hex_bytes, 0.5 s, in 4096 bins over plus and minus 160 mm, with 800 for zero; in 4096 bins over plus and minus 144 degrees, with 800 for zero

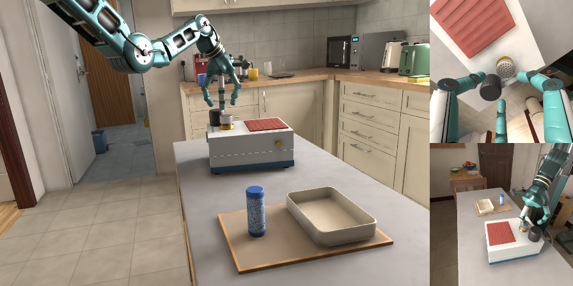R 10 170 995, -2 100 -1, -87 -2 -49, 66, tips 0 -41 153, 36 21 152, -36 21 152. Base. Camera 1178, -2 29 96, 100 8 0

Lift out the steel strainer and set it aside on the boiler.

8CC808A2A80C8017AE8D6800800800800800800800800800800800800
